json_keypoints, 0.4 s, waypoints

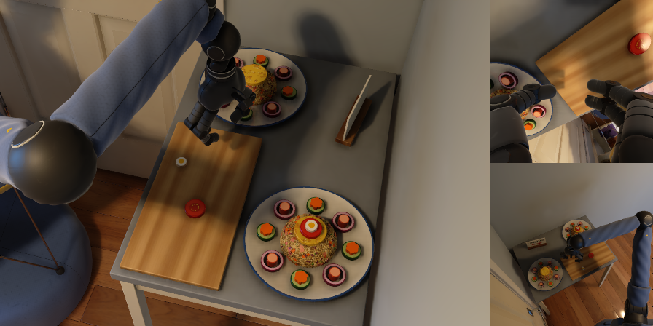R 554 -517 101, 1 1 -100, -100 -8 -1, 49, tips 0 -37 161, 15 35 162, -15 35 162. Base. Camera 54 -1270 1181, 36 48 -80, 81 -58 2
{"arm": {"points": [552.9, -518.4, 220.7, 588.6, -514.3, 101.1, 519.8, -519.9, 100.3], "thumb": [0.0, -36.7, 161.2], "index": [15.2, 34.6, 161.5], "middle": [-15.2, 35.0, 161.8]}, "base": [0.0, 0.0, 0.000]}

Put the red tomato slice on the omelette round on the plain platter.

{"arm": {"points": [424.6, -605.8, 192.8, 459.6, -602.7, 72.8, 389.7, -608.3, 72.8], "thumb": [0.0, -37.1, 160.1], "index": [15.2, 36.0, 162.0], "middle": [-15.2, 36.1, 162.0]}}
